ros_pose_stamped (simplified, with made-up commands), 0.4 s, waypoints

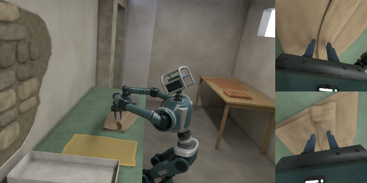R 575 -144 49, -13 -3 -99, -96 -26 13, 35. L 520 79 48, -12 -5 -99, -90 -42 13, 35. Base. Camera -362 1502 866, 43 -85 -31, -87 -47 10
right_pose: {position: {x: 0.5753, y: -0.1437, z: 0.0493}, orientation: {x: 0.791, y: -0.608, z: -0.042, w: 0.052}}
right_gripper: {position: 0.0352}
left_pose: {position: {x: 0.5201, y: 0.0787, z: 0.0476}, orientation: {x: 0.843, y: -0.534, z: -0.037, w: 0.056}}
left_gripper: {position: 0.0351}
base: {forward: 0.0000, left: 0.0000, turn_left: 0.000}

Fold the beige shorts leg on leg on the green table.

right_pose: {position: {x: 0.5756, y: -0.1430, z: 0.0233}, orientation: {x: 0.791, y: -0.608, z: -0.042, w: 0.053}}
left_pose: {position: {x: 0.5203, y: 0.0790, z: 0.0221}, orientation: {x: 0.843, y: -0.534, z: -0.037, w: 0.059}}
base: {forward: 0.0000, left: -0.0001, turn_left: 0.000}
